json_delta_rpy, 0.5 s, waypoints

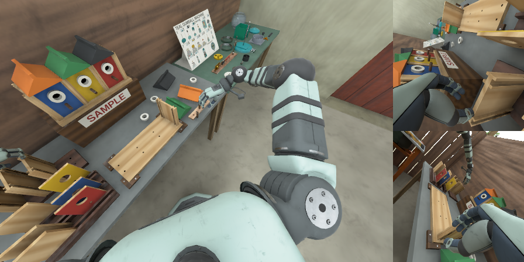R 523 -229 958, 1 34 -94, 3 94 34, 24, tips 13 21 104, 18 58 106, 3 58 105, -10 58 102. L 514 561 967, 35 23 -91, -55 84 0, 28, tips 13 -19 105, 19 -60 105, 5 -59 106, -9 -34 55. Base. Camera 117 -23 1445, 50 -19 -85, -35 -94 0

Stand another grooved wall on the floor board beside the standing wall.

{"right": {"position": {"x": 0.1, "y": -0.1, "z": -0.1}, "thumb": {"thumb_x": -0.1, "thumb_y": -0.9, "thumb_z": 0.0}, "index": {"index_x": 0.0, "index_y": 0.0, "index_z": -0.1}, "middle": {"middle_x": 0.0, "middle_y": -0.2, "middle_z": -0.2}, "ring": {"ring_x": 0.0, "ring_y": -0.1, "ring_z": 0.0}}, "left": {"position": {"x": -0.9, "y": 6.2, "z": -9.6}, "rotation": {"roll": 0.1, "pitch": 0.0, "yaw": 0.0}, "grip": 0.34, "thumb": {"thumb_x": 0.2, "thumb_y": -0.6, "thumb_z": 0.3}, "index": {"index_x": 0.1, "index_y": 0.5, "index_z": -0.3}, "middle": {"middle_x": 0.0, "middle_y": 0.2, "middle_z": -0.1}, "ring": {"ring_x": 0.0, "ring_y": 0.0, "ring_z": 0.1}}}
